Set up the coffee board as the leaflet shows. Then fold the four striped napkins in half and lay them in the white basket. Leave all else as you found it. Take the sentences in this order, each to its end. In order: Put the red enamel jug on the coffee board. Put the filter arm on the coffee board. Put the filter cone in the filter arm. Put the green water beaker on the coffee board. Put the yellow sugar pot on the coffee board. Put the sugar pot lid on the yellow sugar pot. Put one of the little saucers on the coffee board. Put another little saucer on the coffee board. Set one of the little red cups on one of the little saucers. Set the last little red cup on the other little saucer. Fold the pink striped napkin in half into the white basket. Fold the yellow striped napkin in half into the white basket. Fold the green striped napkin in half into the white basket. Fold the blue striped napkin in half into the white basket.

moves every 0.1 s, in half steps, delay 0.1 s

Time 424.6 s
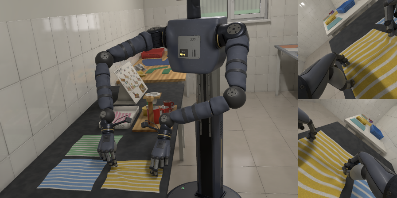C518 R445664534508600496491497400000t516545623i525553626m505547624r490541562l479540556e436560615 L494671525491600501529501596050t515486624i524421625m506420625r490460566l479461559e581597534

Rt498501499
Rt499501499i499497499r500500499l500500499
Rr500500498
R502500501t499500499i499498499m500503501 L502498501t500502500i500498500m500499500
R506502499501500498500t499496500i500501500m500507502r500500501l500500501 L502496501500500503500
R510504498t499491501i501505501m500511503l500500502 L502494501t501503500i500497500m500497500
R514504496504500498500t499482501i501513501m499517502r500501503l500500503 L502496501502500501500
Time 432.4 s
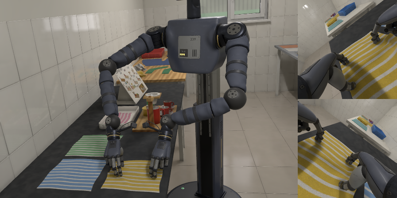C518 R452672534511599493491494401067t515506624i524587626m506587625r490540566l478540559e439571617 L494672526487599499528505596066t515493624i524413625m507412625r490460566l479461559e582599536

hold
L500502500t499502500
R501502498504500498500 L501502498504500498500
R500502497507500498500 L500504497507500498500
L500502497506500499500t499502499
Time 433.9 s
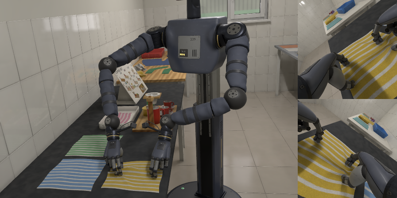C518 R452672534512599497491498400035t516527623i523577625m506576624r491540563l479540557e440568613 L494673526488599502528501596056t515489624i524418625m506417625r490460566l479461560e582598536

Rt499483501
Rt500494500m500503500r500500501l500500501
Rt500499500
hold
R500494500 L500492500
R503488500500500497500 L503486500502500501500
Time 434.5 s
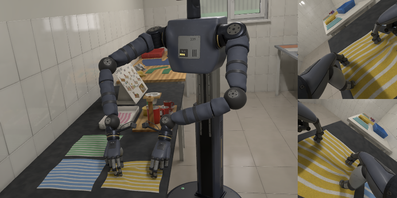C518 R452672533512599497491498400059t515510624i524583625m506583625r491540566l479539559e439567613 L494673526488599502528501596057t515489624i524417625m506417625r490460566l479461560e582598536

R508488499501500496500 L504486498502500504500
R517492498501500493500t500502500i500498500m500498500 L506488499502500507500
R524494496499498492500t501506500 L506492499502500507500
R527498496498500493500t500503500i500498500m500498500 L506494499502500507500
R525502497498500496500t500504500i500498500m500498500
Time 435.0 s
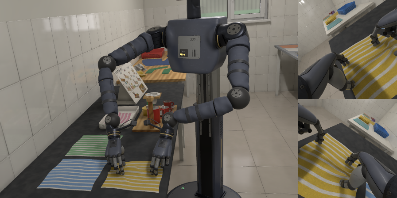C518 R455670533516599497491498400055t515512624i524582625m506582625r491540566l479539559e439565612 L494670526484599504528501596057t515489624i524417625m506417625r490460566l479461560e586598534

R520506498500500497500t501512499i500493500m500494499r499501498l500500498 L503500500500500503500
R514508498t500503500i500495500m500495500r499500500l500499500 L503500500
R508508499t500508499i500495499m500496499r500500499l500500499
R503506500t499499501i500498500m500499501r500500501l500500501
R500502500497500500500t500502500i500498500m500499500
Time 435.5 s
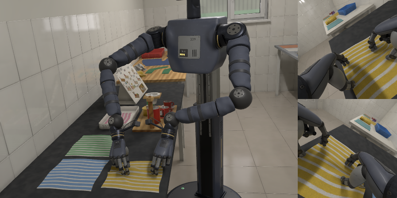C518 R460671532519598496491498400041t515521624i523576625m506576625r490540565l479539559e440568613 L495669525481598504528501596057t515489624i524417625m506417625r490460566l479461560e587598534

Rt501510498i500494499m500494499r500500498l500500499
Rt500499500i500499500m500498500r500500501l501500500
Rr500500501
Rt499496501i500500501m500499501
Rt500503500i500499500m500499500
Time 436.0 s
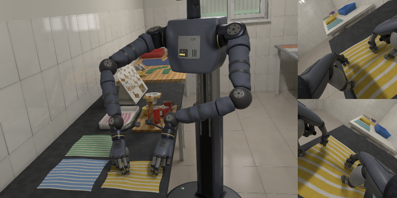C518 R460672532519598495491496400035t515523624i523573625m506573625r490540566l479539559e440570614 L495669526482598504528501596057t515489624i524417625m506417625r490460566l479461560e587598534

Rt500501500m500498500
Rt500504500i500498500m500498500
Rt500501500i500498500m500497500
Rt500504500i500499500m500498500
Rt500501500i500499500m500498500
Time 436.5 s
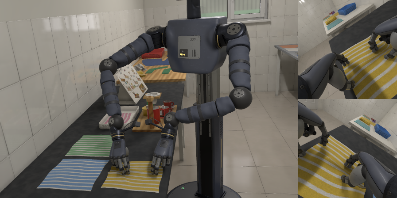C518 R460672532519598495491496400030t515525624i523570625m506570625r490540566l479539559e440570614 L495669525482598504528501596057t515489624i524417625m506417625r490460566l479461560e587598534

Rt500503500i500498500
Rt501512497i500493499m500494498r500500498l500500498
Rt500499500i500499500m500500501r500500501l500500501
Rt500506499i500498500m500497500r500500499l500500499
Rt499497502i500500501m500499501r500500501l500500501
Rt500502500i500498500m500497499
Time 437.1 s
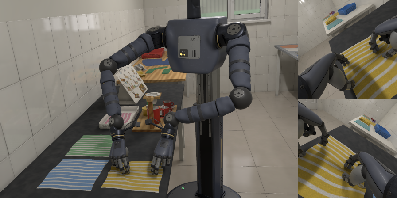C518 R460672532519598495491497400019t515532623i523566625m506566625r490540565l479539559e440570614 L495669525482598504528501596057t515489624i524417625m506417625r490460566l479461560e587598534

Rt501512496i499493498m500493497r500500498l500500498
Rt500498500i500498500m500499500r500500501l500500501
Rr500500501l500500501
Rt499491503m500503502
Rt500497501
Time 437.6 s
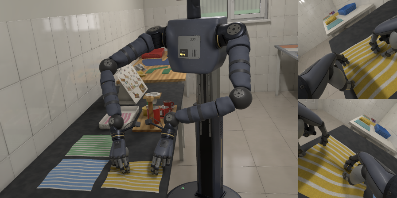C518 R460672532519598495491497400017t515531624i523563625m506563625r490540566l478539560e440570614 L495669525482598504528501596057t515489624i524417625m506417625r490460566l479461560e587598534

hold
Rt500502500
Rt500506498i500498499m500498499r500500499l501500499
R502502501t500503500i500498500m500497500r500500499l501500500
Rt500504500i500496500m500495500r500501500
R500502500r500500501
Rt500504500i500496500m500495500
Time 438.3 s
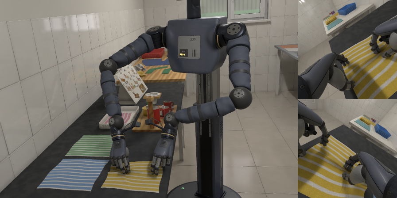C518 R460672532519598495491497400013t515533624i523561625m506561625r490540566l479539559e440570614 L495669525482598504528501596057t515489624i524417625m506417625r490460566l479461560e587598534

Rt500504500i500496500m500495500
Rt499504500i500496500m500495500
Rt499503500i500496500m500495500
Rt499504500i500495500m500495500
Rt499505500i500494500m500495500
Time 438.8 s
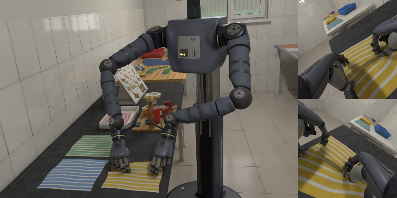C518 R460672532519598495491497400002t516538624i524556626m506553625r490540566l479539560e440570614 L495669525481598504528501596057t515489624i524417625m506417625r490460566l479461560e587598534

Rt499506500i500494500m500494500
Rt499505499i500493498m500495499
Rt500516495i498492497m499492496r500500498l500500499
Rt502529488i496488495m498486492r500500497l500500497
Rt503539481i494484493m497482488r500500497
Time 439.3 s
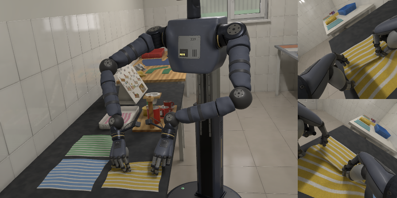C518 R460672532519598495491496400000t516538626i524549625m507550627r490540565l479539559e440570614 L495669525481598504528501596057t515489624i524417625m506417625r490460566l479461560e587598534

Rr500500497l501500497
Rr500500497
Rr500500497l501501498
Rr500500497l500500498
Rl500500498
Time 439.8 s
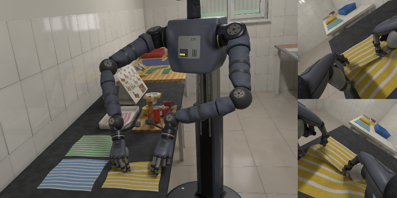C518 R460672532519598495491496400000t516539626i524548625m507551627r490540560l479540554e440570614 L495669525481598504528501596057t515489624i524417625m506417625r490460566l479461560e587598534

Rr500501497l500500498
Rl500501498
hold
R500500503r499501499l500501499
R500494503l500501499
R499490502r500501499
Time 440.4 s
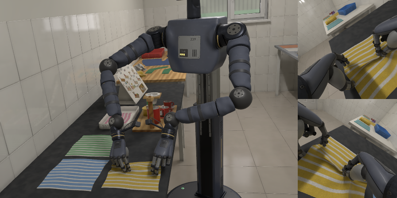C518 R460671532519598495491496400000t516539626i524547625m507551627r490541557l479541552e440570614 L495669525481598504528501596057t515489624i524417625m506417625r490460566l479461560e587598534

R500484500r500501499
R502482501
R500482500r500501499
R500480500
R500480500
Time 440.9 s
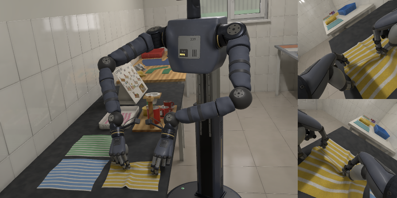C518 R460667532519598495491496400000t516539626i524547625m507551627r490542556l478541551e438567615 L495669526482598504528501596057t515489624i524417625m506417625r490460566l479461560e587598534

R502484501
R500486500
R500490500
hold
hold
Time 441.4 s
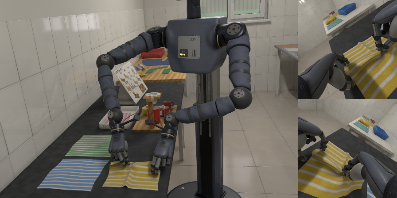C518 R460664532519598495491496400000t516539626i524547625m507551627r490543556l478541551e437563615 L495669525482598504528501596057t515489624i524417625m506417625r490460566l479461560e587598534

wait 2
R500496500501500496500 L496498499t500503500i500497500m500497500
R500492500501500493500 L491496498500500503500t500504500i500496500m500496500
R498490499499500492500 L484498497t500505500i500495500m500496500
R499492502500500490500 L483502499500500503500i500497500m500497500
R497494500499500492500 L482504501499500502500
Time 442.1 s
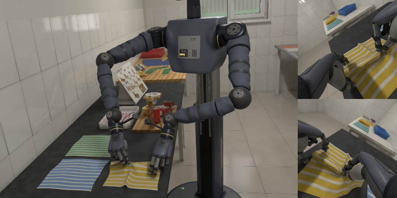C518 R460662532524597495491497400000t516539626i524547625m507551627r490543556l478541551e437560613 L493669525480598504528501596066t515494624i524412625m507413625r490460566l479461560e585598535

R498494499499500494500 L484508500
L489512501
L494514501
L497512500
L500508500
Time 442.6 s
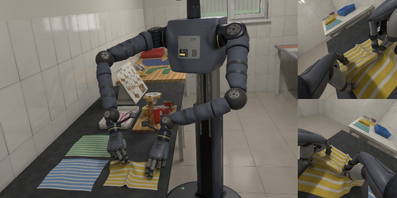C518 R460661532527596495491497400000t516539626i524547625m507551627r490543556l478541551e437559612 L490672525480598504528502596068t515495624i524412625m507411625r490460566l479461560e582599537

L500504500
hold
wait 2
Lt500499500
Lt501493500i500503500m500503500r500500499
Lt500496500r501500500
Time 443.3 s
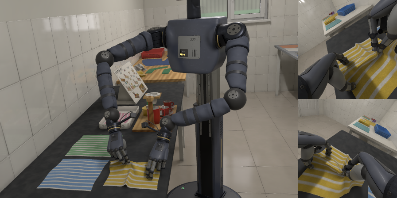C518 R460661532527596495491497400000t516539626i524547625m507551627r490543556l478541551e437559612 L489673525480598504528502596067t515494624i524412625m507412625r490460566l479461560e582600537

Lt500493500i500504500m500504500r500500499
Lt501485499i499508500m500508499r500500497l500500498
Lt500497500i500505500m500505500r499500500l499500500
L500500500499500502500t500498500r500500501l500500501
Lt499504500i500502500m500502501
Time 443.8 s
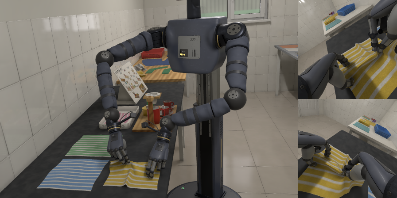C518 R460661532527596495491497400000t516539626i524547625m507551627r490543556l478541551e437559612 L489673525480598504528502596048t515482624i523420625m507420625r490460565l478461559e582600537

Lt500497500m500501500l501500500
Lt500491499i500504499m500504499r500500498l500500498
Lt501484497i500507499m500507498r500500497l501500497
Lt501484497i500508499m500508499r500500497
Lt500492499m500505500r500500497l501499497
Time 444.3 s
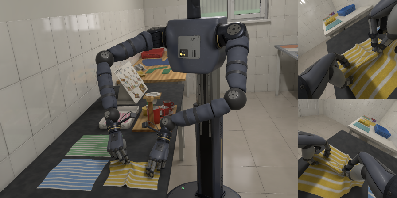C518 R460661532527596495491497400000t516539626i524547625m507551627r490543556l478541551e437559612 L489673525479598503528503596031t516472622i523426624m506426624r490460563l479461557e582600537

Lt500500501r500500497
Lt499503502i500501501r500500497l500500498
Lt500504502m500500501r500499497l500500498
Lt500503501r500499499l500499499
Li500501500m500501500
Lr499500502l500500502
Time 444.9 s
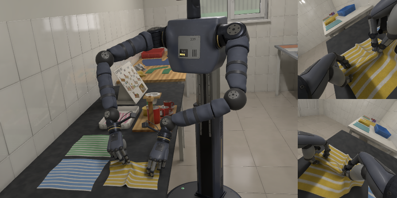C518 R460661532527596495491497400000t516539626i524547625m507551627r490543556l478541551e437559612 L489673525479598503528503596026t515471624i523431625m506429625r490459559l479459554e583600537

Lm500501500r499500503
Lt500501500r500500503l500501502
hold
L500498500497500500500t500502500r500500502l500500502
Li500499500m500499500r500501504l501501504
Lt500495499i500502500m500502500r500500502l501501502
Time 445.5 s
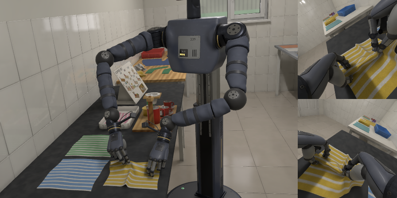C518 R460661532527596495491497400000t516539626i524547625m507551627r490543556l478541551e437559612 L489672525479598503528503596027t515473624i523431625m506430625r490459563l478460557e582600537

Lt500497500i500504500m500504500r500500502l500500502
L502500501497498500500
Lt500499501i500504500m500504500
L500500503500500500500i500504500m500504500
Lt500498500m500504500
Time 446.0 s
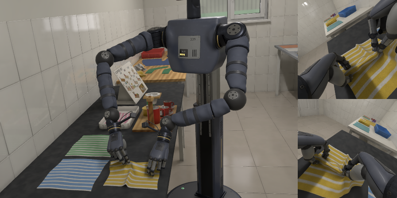C518 R460661532527596495491497400000t516539626i524547625m507551627r490543556l478541551e437559612 L489672525479598501527505596020t515470624i523435625m506434625r490460566l478461560e582600537

Lt501491498i500504499m500504499r500500499l501500499
Lt502480493i499509497m499509496r500500497l501500497
Lt502480493i499510497m499509497
Lt502481491i498510496m499509496r500500497l501500497
Lt502481491i498511496m500509496r500500497
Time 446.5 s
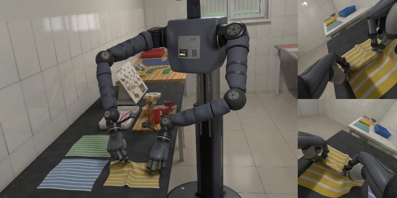C518 R460661532527596495491497400000t516539626i524547625m507551627r490543556l478541551e437559612 L489672525479598501528505596000t516457621i523443624m506443623r490460563l479461557e582600537

Lt502480490m500509496r500500497l500500498
Lt502480490i498512496m500509496r500500497l500500498
Lt502479490i498513495m499510496r500500497l500500498
Li498514495l500499498
Lt502478490r500499498l500499498
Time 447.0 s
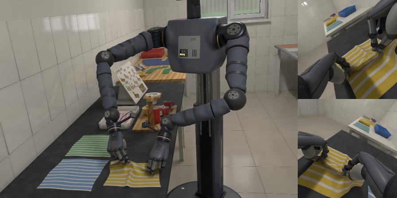C518 R460661532527596495491497400000t516539626i524547625m507551627r490543556l478541551e437559612 L489672525479598501528505596000t516457621i522443624m506444623r490460559l479461554e582600537

Lt503477489m500510495l500499498
Li498515494m500511495r500499498
L500500500r499499499l500499499
L500496500503500500500r499499499
L500490500t502476488r499499499
L500484500m500511494r500498499e502488488
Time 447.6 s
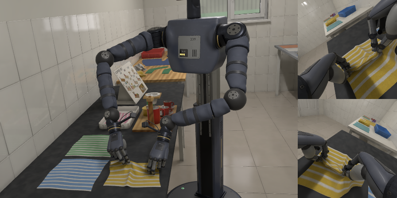C518 R460661532527596495491497400000t516539626i524547625m507551627r490543556l478541551e437559612 L489672525479598502528504596000t516457622i523443625m505445623r490458557l478459551e583600537

L500480500
L502478501i497516494
L500476503
L500476503
L500476503t503475487m500512494
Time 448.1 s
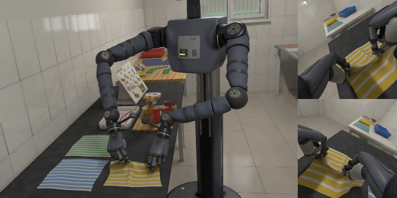C518 R460661532527596495491497400000t516539626i524547625m507551627r490543556l478541551e437559612 L490667526479598502528504596000t516457622i523443625m506445623r490457556l478458551e583598535

L500478503
L499482502
L500488503
L500490503i497516493
hold
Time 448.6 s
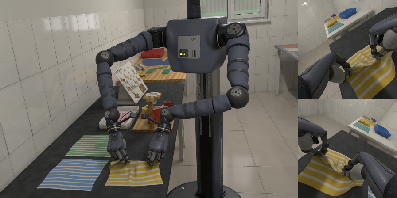C518 R460661532527596495491497400000t516539626i524547625m507551627r490543556l478541551e437559612 L490662526479598503528504596000t517457622i523444625m508446624r490457556l478458551e584597533

hold
hold
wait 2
R500496500 L502498501
R499492502 L502494501501500498500
R499484502500500503500 L504486501
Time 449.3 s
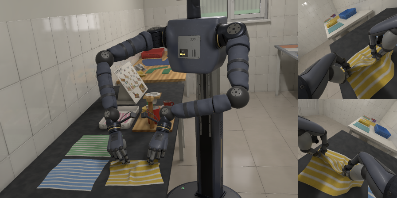C518 R460661532527596495491497400000t516539626i524547625m507551627r490543556l478541551e437559612 L490661527479598503528503596000t517457622i522443625m508446623r490457556l478458551e584596533

R497478503502500504500 L504478501501502498500
R499472502502500504500 L506474502501502498500
R499468502502500504500 L507470503501500498500e503486487
R502464504 L507466503501500498500
R501460506502500501500 L506462505
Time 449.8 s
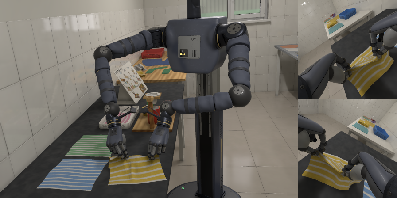C518 R460653533524597496491498400000t516539626i524547625m507551627r490543556l478541551e435551614 L491654527481598504529502596000t517457622i522443625m508446623r490457556l478458551e586593530

R502460507502500501500 L508462506501500498500
R505460507 L508460506
R505460507502500501500 L509460505
R504460508 L509462508
R505460509 L508464509e503486487
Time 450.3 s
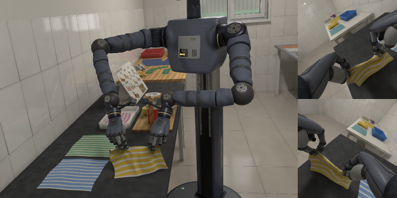C518 R460643534523597497491499400000t516539626i524547625m507551627r490543556l478541551e433544615 L493644529481598504529501596000t517457622i522443625m508446623r490457556l478458551e587591528

R507462511 L508464509
R507464511 L508464509
R505468509 L508468509
R505472507 L507474508
R506476505 L506478505
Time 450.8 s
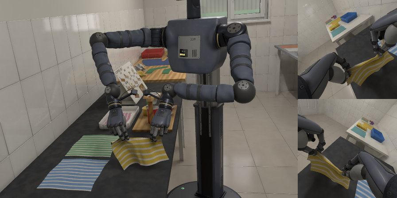C518 R462634537523597497491499400000t516539626i524547625m507551627r490543556l478541551e432536619 L495635531481598505529501596000t517457622i522443625m508446623r490457556l478458551e588589526

R503484505e502478501 L505484504
R502490504 L503490503
hold
L500498500
hold
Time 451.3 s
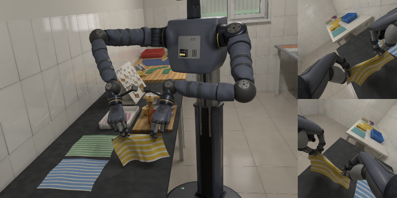C518 R463631538523597497491499400000t516539626i524547625m507551627r490543556l478541551e432532619 L496632532481598505529501596000t517457622i522443625m508446623r490457556l478458551e588588525

hold
hold
hold
hold
hold
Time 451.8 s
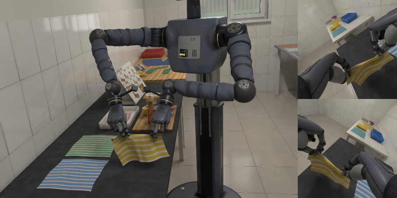C518 R463631538523597497491499400000t516539626i524547625m507551627r490543556l478541551e432532619 L496632532481598505529501596000t517457622i522443625m508446623r490457556l478458551e588588525

hold
hold
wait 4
R499500504 L500500503
R498500509 L499500507
R496502515502498501500 L497500516
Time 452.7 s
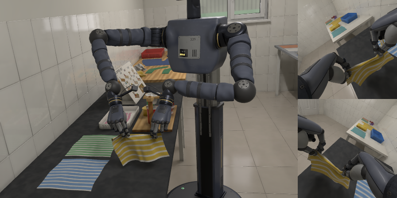C518 R463631538523597497491499400000t516539626i524547625m507551627r490543556l478541551e432532619 L496632532481598505529501596000t517457622i522443625m508446623r490457556l478458551e588588525

R494502521 L495500522500498500500
R493502528500498500500 L494502526
R492504532 L494502533500498500500
R491506537500498500500 L493502538e478506511
R493506538500496500500 L492504539500498500500
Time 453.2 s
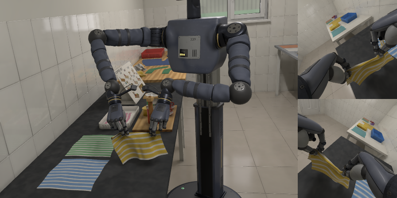C518 R461632546523597498493499400000t516539626i524548625m507551627r490543556l478541551e428533626 L494633540481598504527501596000t517457622i522443625m508446623r490457556l478458551e583590528

R494514533 L493510531500498500500
R495522522 L497520523
R497530507504498501500 L498528509503500500500
R498534493 L498534496506500499500
R498538483507498501500 L498536483507500498500
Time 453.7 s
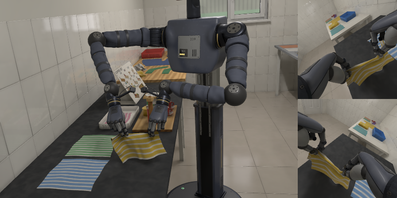C518 R460638550523597500495501400000t516539626i524547625m507551627r490543556l478541551e428537628 L492639545482598506526499596000t517457622i522443625m508446623r490457556l478458551e581593531

R496536479510498500500 L498534478508502496500
R496526479508498499500 L498526480507502498500
R497518485506500499500 L500518484506500499500
R498514490504500501500e515500471 L498514486506500499500e505494494
R498512490504498501500e512504479 L499514489506502499500
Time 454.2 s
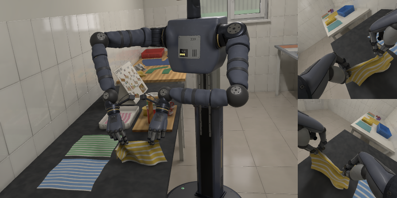C518 R459644546523597506496507400000t516539626i524548625m507551627r490543556l478541551e433535617 L492645541484598512527493596000t517457622i522443625m508446623r490457556l478458551e583594532

R497514488504498501500e511512483 L498514486
R497516485506500499500e507518488 L498514486504500498500e503500500
R498514483506498499500e500528497 L500514484506500499500e503500497
R498514486506496499500e495538509 L498514486506502499500e504500495
R497516482506498499500e495550509 L497516482507502498500
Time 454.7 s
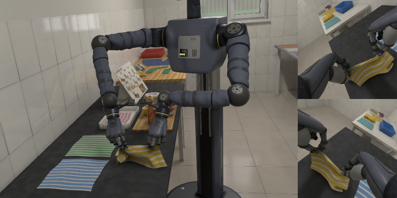C518 R459649542523597511497512401000t516539626i524548625m507551627r490543556l478541551e434541613 L491649537485597517528488595000t517457622i522443625m508446623r490457556l478458551e584593530

R494524475508498499500e501564506 L494522475510502498500
R494528469510498500500e509566495 L495526471510502498500
R495530468510498500500 L496528466510502498500
R495528468510498500500 L496530466510502498500
R494528469510498500500 L497530469510502498500
